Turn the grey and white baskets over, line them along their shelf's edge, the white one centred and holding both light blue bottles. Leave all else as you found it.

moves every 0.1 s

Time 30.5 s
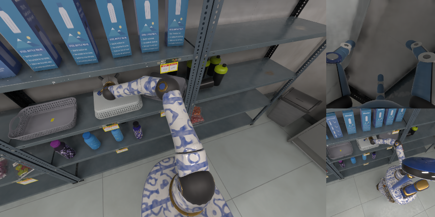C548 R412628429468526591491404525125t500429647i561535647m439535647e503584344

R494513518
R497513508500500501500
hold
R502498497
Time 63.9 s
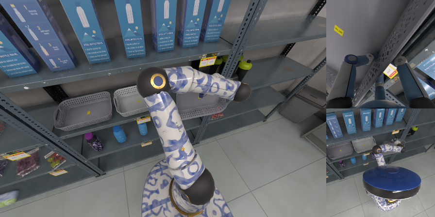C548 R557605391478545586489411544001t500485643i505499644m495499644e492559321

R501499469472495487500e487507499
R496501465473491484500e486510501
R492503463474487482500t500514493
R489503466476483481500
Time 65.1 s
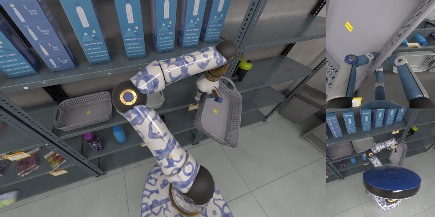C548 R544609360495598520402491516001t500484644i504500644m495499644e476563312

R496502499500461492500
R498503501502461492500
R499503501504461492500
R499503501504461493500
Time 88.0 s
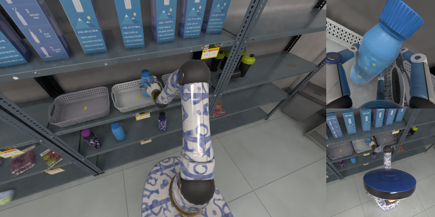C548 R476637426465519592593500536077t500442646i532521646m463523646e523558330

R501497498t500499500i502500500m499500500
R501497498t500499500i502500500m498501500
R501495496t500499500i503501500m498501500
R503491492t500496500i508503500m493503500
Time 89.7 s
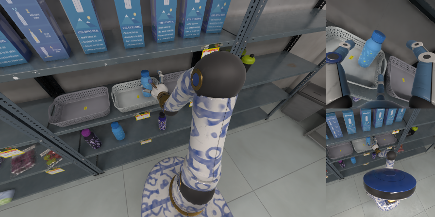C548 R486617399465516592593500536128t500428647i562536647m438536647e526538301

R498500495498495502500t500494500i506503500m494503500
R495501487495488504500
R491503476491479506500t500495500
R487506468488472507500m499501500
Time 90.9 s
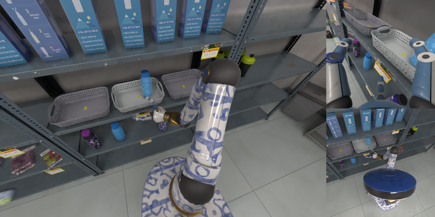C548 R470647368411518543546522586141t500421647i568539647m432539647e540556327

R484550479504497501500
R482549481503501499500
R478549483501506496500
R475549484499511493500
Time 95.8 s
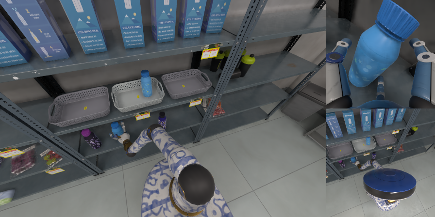C548 R410731389445516582583500556141t500421647i568539647m432539647e490653337

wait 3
Rt500506500i496498500m504498500
hold
Rm503498500
Rt500502500i497498500m503498500
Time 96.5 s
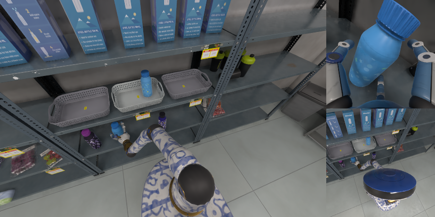C548 R410731389445516582583500556131t500428647i564537647m436537647e490654337

Rt500502500i497498500m503498500
Ri497498500m503498500
Rt500502500i497498500m503498500
Rt500503500i497498500m503498500
Ri497498500m503498500
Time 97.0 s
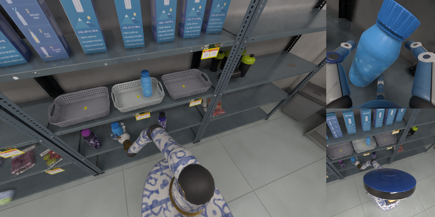C548 R410731389445516582583500556120t500431647i559534647m441534647e490654337

Rt500503500i497498500m503498500
Rt500503500i497498500m503498500
Ri497498500m503498500
Rt500503500i497498500m503498500
Rt500503500i496498500m503498500
Rt500503500m503498500
Rt500503500i496498500m503498500
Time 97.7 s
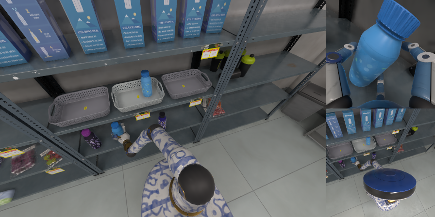C548 R410731389445516582583500556107t500437647i552530647m447530647e490654337

Rt500504500i496498500m503498500
Rt500498500m504498500
Ri496498500m499500500
Ri496498500m499500500
R500499500i496498500
Ri496498500
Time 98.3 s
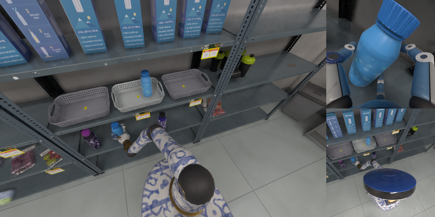C548 R410731389445516582583500556103t500435647i546527647m448530647e490653337

Ri496498500
Ri496498500
Ri496498500
Ri496498500
Ri496497500
Rt500509500i494496499m506497500
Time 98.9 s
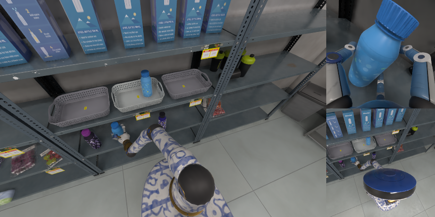C548 R410731389445516582583500556099t500435647i541524647m448530647e490653337

Rt500515500i488493498m513493500
Rt500519499i482490496m519489499
R501500500500501500500i483488496m514490499
Rt500520499i481485495m512489498
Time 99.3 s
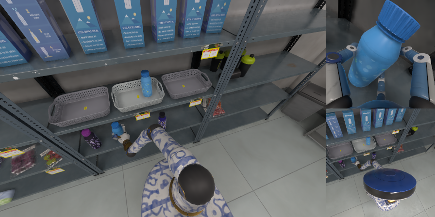C548 R410730389446515583583500555088t500439646i538525646m458528647e490653337

Ri482484495m508490499
Ri483483495
Ri484483496
R500500499
R500498499499499500500i485483496m507489499
R500494498
R500488497i487482496m507490499
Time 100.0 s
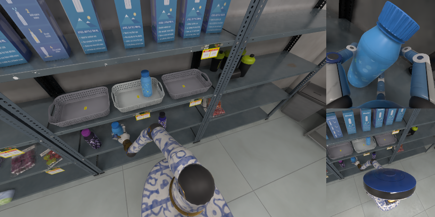C548 R410729388445516582583500556088t500439646i536525646m458526647e490652338

R500488498
R501493500i488481495m507492499
hold
Ri489480495
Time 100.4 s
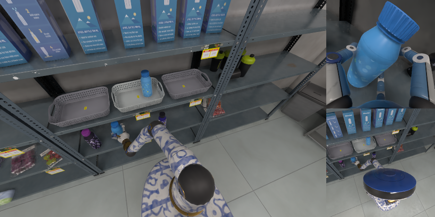C548 R410726388445516582583500556087t500439646i536525646m458526647e491649340

hold
R501498497500499500500i489479495m506493499
R503495492500498500500
R507490485500497500500
R511485476500496500500t501521499m504493499
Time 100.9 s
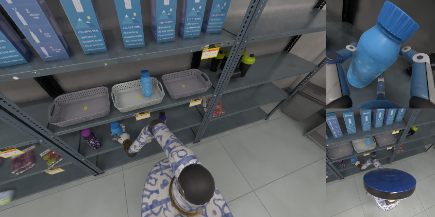C548 R412724384443516580582500558087t500438646i537524646m458526647e493647342

R514480470500495500500
R515478467500494500500
R516477466501493501500
R516476465501493501500
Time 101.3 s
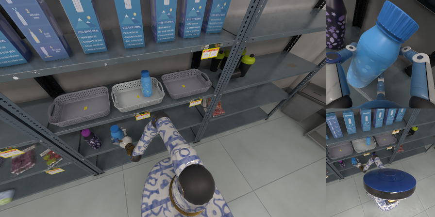C548 R418715371436517575576500565087t500438646i537524646m458526646e498638347

R515472468501494500500
R512466471501496500500
R510459474501497501500t501521500i488481496m503493500
R507451478
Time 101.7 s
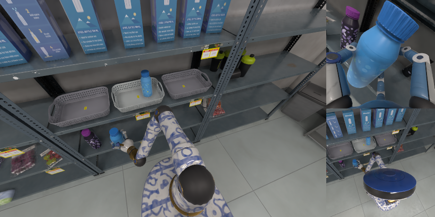C548 R423701358431516571572500570088t500438646i537524646m458526646e501628350

R506446482
R504443485
R503441488501502501500e504456500
R501439494501505501500e504458497
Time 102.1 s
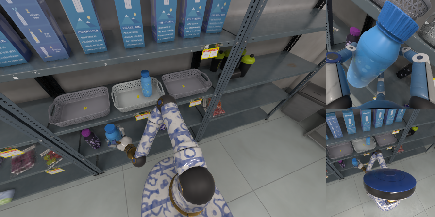C548 R425678351432516571572500569088t500438646i536524646m457525647e504610351

R500437498501508500500
R499436500501509500500
R499436501501508501500
R499436501500508501500
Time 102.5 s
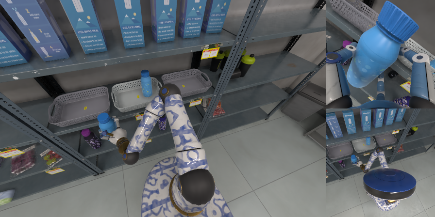C548 R425651351440516579580500561088t500438646i536524646m457525647e508592349

R502438505500509501500
R505442510501508500500t501521499m503492499e520464488
R510447516501507500500e528468488
R515450523501507501500e536470488
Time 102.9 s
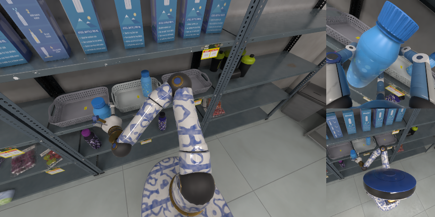C548 R428627355450516585586500551088t500438646i536524646m457525646e517576343

R517455529501506501500e539475487
R516461533501505500500e539480487
R515472536e536489490
R513485541e532499496
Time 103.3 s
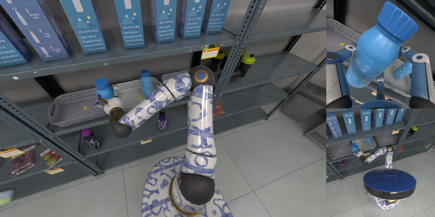C548 R435610369456516588589499545088t500438646i536524646m457524646e533567338

R511495546e528506501
R510501548501499500500e524510503
R510503548501498500500e522512503
R510504548501498500500e519514504
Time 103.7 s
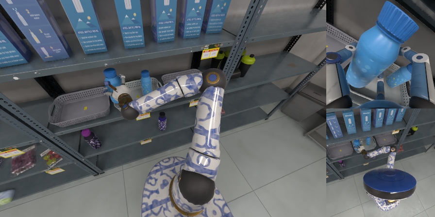C548 R440609389455515588589499545088t500438646i536524646m457524646e543571339

R509504547501498499500e516514504
R509504545501498499500
R508503537501498500500
R506503526
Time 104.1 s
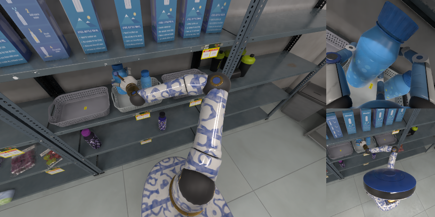C548 R443610408454515587588497547088t500438646i536524646m457524646e548575340

R503502514501499500500
R501501506
hold
hold
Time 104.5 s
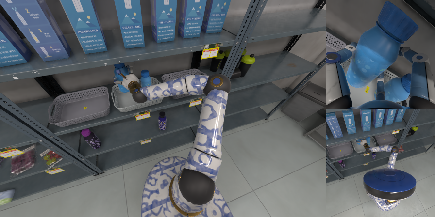C548 R444611412453514587588497548088t500438646i536524646m457524646e549577341

hold
R499505501
R498510502
R498518504
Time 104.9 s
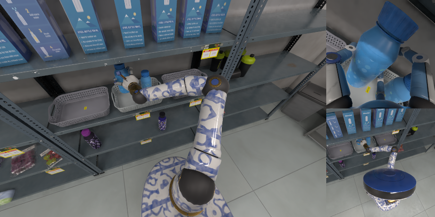C548 R444614412453514587588497548088t500438646i536524646m457524646e548578342

R498524505
R498530505
R497532504
R499530502e497523510
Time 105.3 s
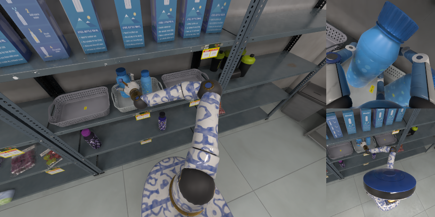C548 R443627414453514587588497548088t500438646i536524646m457524646e547587346

R500527500e497523509
R500520500e498516506
R500514500e498509503
R501509500e498507502
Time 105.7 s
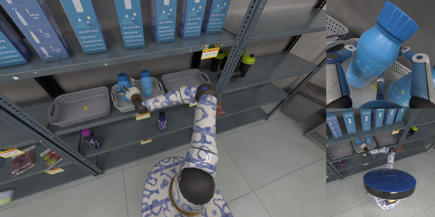C548 R443635414453514587588497548088t500438646i536524646m457524646e546594349

R501504500e500504501
R500501500e499503501
hold
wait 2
R501499499t501511501i493492499m501496500
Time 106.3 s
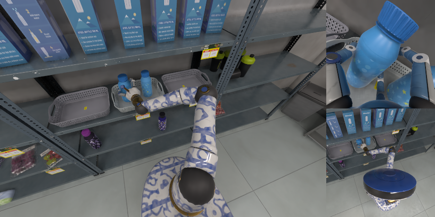C548 R443636414453514587588497548088t500438646i536524646m457524646e546595349

Rt500501500i499500500m500500501
R501498499t500499500i501500500m499500500
R501497498t500498500i502500500m499501500
R501496497t500498500i503500500m498501500
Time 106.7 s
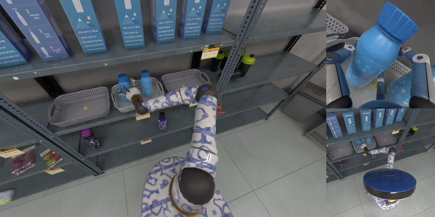C548 R443635414453514587588497548091t500435646i537525647m456526647e546595349

R502495496t500498500i503500500m497501500
R504490492t500495500i512505500m492505500
R507484488500501499500t500491500i519509500m488507500
R510478483t500489501i522511500m485509500
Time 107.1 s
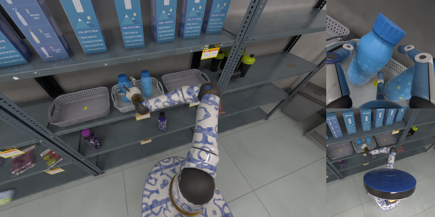C548 R445631410453514587588496548108t500429646i547529647m448530647e548591347

R512473479500500500500t500490501i520510499m484509499
R515473473499500501500e517477484
R518476467t500497500m494503500e518476481
R519478463498502501500t500500499e517476480
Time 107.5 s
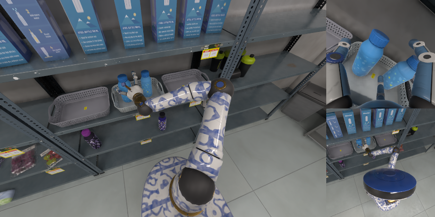C548 R451620399453515587588497547141t500419647i567539646m433539646e555580340

R519478461498504501500t500503500e513475479
R516474463499507501500e503472480
R512471468499510500500e493471483
R506475477499510500500e488476488
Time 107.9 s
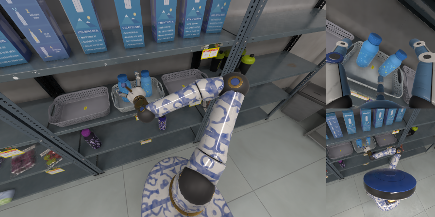C548 R458610384461516591592500540140t500422647i567539646m432539647e557569332

R503481486500508500500
R501490494
R500496498
hold
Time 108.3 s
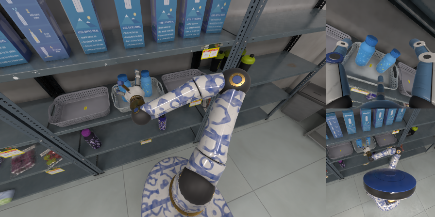C548 R459604380467516593594500533140t500422647i567539646m432539647e555564329

hold
hold
hold
hold
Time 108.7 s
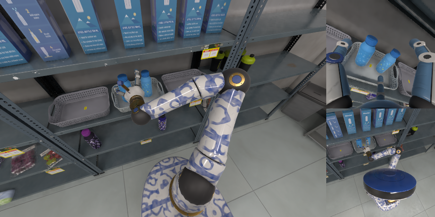C548 R459604380467516593594500533140t500422647i567539646m432539647e554564330

hold
hold
hold
hold
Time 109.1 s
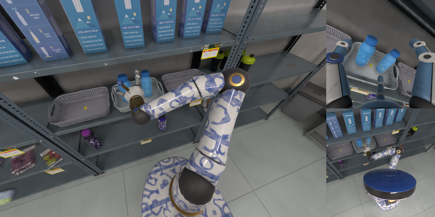C548 R459604380467516593594500533140t500422647i567539646m432539647e554564330

done
